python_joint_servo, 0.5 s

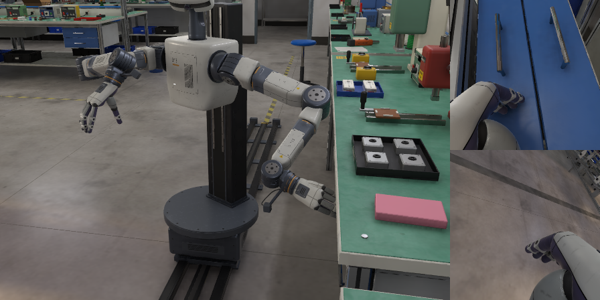R joints 89 5 -77 90 -128 97 -102, 563 88 221, 0 0 -100, 100 0 0, 96, tips 15 -12 123, 21 106 124, 4 106 125, -13 107 122, -28 104 102. L joints -47 71 16 94 0 -91 60, 217 773 12, -66 58 -48, -55 -81 -22, 96, tips 15 12 123, 21 -106 124, 4 -106 125, -15 -106 122, -28 -104 102. Torso joints 459. Base. Camera 1278 1345 682, -66 -65 -37, -69 72 -1
right.servo_j([1.553, 0.091, -1.348, 1.575, -2.236, 1.693, -1.775])
right.gripper.move(0.096)
right.move_thumb(0.015, -0.012, 0.123)
right.move_index(0.021, 0.106, 0.124)
right.move_middle(0.004, 0.106, 0.125)
right.move_ring(-0.013, 0.107, 0.122)
right.move_little(-0.028, 0.104, 0.102)
left.servo_j([-0.813, 1.242, 0.280, 1.633, 0.004, -1.582, 1.049])
left.gripper.move(0.096)
left.move_thumb(0.015, 0.012, 0.123)
left.move_index(0.021, -0.106, 0.124)
left.move_middle(0.004, -0.106, 0.125)
left.move_ring(-0.015, -0.106, 0.122)
left.move_little(-0.028, -0.104, 0.102)
torso.move(0.459)
base.move(0.000, 0.000, 0.000)

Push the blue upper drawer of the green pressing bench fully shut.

right.servo_j([1.554, 0.087, -1.349, 1.572, -2.237, 1.694, -1.775])
left.servo_j([-0.835, 1.231, 0.309, 1.604, -0.001, -1.543, 1.043])
left.move_ring(-0.012, -0.108, 0.121)
